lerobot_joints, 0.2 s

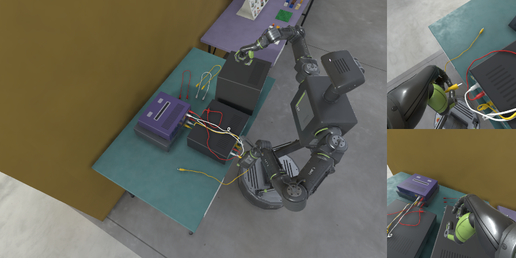R joints 94 94 -61 133 84 -80 78, 380 -338 414, 21 37 -91, 87 -50 -1, 11, tips 17 29 106, 17 66 108, 6 44 74, -10 40 66, -21 39 59. L joints 95 49 -116 130 58 -71 150, 385 146 153, -2 -50 -87, -55 -72 43, 0, tips 18 -35 106, 19 -56 108, 7 -45 63, -10 -43 56, -22 -42 51. Torso joints 455. Base. Camera 657 684 1391, 0 -51 -86, -100 0 0
{"right_j1.pos": 93.6, "right_j2.pos": 94.0, "right_j3.pos": -61.3, "right_j4.pos": 132.5, "right_j5.pos": 84.1, "right_j6.pos": -80.4, "right_j7.pos": 78.2, "right_grip.pos": 11, "right_thumb_x.pos": 17.0, "right_thumb_y.pos": 29.0, "right_thumb_z.pos": 106.5, "right_index_x.pos": 17.3, "right_index_y.pos": 65.9, "right_index_z.pos": 108.1, "right_middle_x.pos": 5.9, "right_middle_y.pos": 43.6, "right_middle_z.pos": 73.8, "right_ring_x.pos": -9.7, "right_ring_y.pos": 40.3, "right_ring_z.pos": 65.8, "right_little_x.pos": -21.4, "right_little_y.pos": 38.8, "right_little_z.pos": 59.4, "left_j1.pos": 94.9, "left_j2.pos": 48.9, "left_j3.pos": -116.2, "left_j4.pos": 129.9, "left_j5.pos": 58.1, "left_j6.pos": -71.1, "left_j7.pos": 150.0, "left_grip.pos": 0, "left_thumb_x.pos": 18.1, "left_thumb_y.pos": -35.0, "left_thumb_z.pos": 105.8, "left_index_x.pos": 18.7, "left_index_y.pos": -55.9, "left_index_z.pos": 107.6, "left_middle_x.pos": 6.7, "left_middle_y.pos": -45.0, "left_middle_z.pos": 62.7, "left_ring_x.pos": -10.1, "left_ring_y.pos": -42.6, "left_ring_z.pos": 55.9, "left_little_x.pos": -21.8, "left_little_y.pos": -42.0, "left_little_z.pos": 51.0, "t1.pos": 454.6, "forward.pos": 0.0, "left.pos": 0.0, "turn_left.pos": 0.0}

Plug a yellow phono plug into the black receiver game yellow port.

{"right_j1.pos": 93.6, "right_j2.pos": 94.0, "right_j3.pos": -61.3, "right_j4.pos": 132.4, "right_j5.pos": 84.1, "right_j6.pos": -80.3, "right_j7.pos": 78.2, "right_grip.pos": 11, "right_thumb_x.pos": 16.6, "right_thumb_y.pos": 28.6, "right_thumb_z.pos": 106.3, "right_index_x.pos": 17.0, "right_index_y.pos": 65.6, "right_index_z.pos": 108.0, "right_middle_x.pos": 5.7, "right_middle_y.pos": 44.1, "right_middle_z.pos": 73.6, "right_ring_x.pos": -9.7, "right_ring_y.pos": 40.4, "right_ring_z.pos": 65.6, "right_little_x.pos": -20.8, "right_little_y.pos": 38.7, "right_little_z.pos": 59.1, "left_j1.pos": 89.4, "left_j2.pos": 48.4, "left_j3.pos": -116.0, "left_j4.pos": 126.1, "left_j5.pos": 58.7, "left_j6.pos": -67.7, "left_j7.pos": 152.5, "left_grip.pos": 0, "left_thumb_x.pos": 18.8, "left_thumb_y.pos": -51.0, "left_thumb_z.pos": 97.8, "left_index_x.pos": 22.6, "left_index_y.pos": -38.8, "left_index_z.pos": 94.6, "left_middle_x.pos": 6.7, "left_middle_y.pos": -45.0, "left_middle_z.pos": 62.6, "left_ring_x.pos": -10.6, "left_ring_y.pos": -42.1, "left_ring_z.pos": 56.4, "left_little_x.pos": -21.2, "left_little_y.pos": -41.2, "left_little_z.pos": 51.8, "t1.pos": 454.6, "forward.pos": 0.0, "left.pos": 0.0, "turn_left.pos": 0.0}
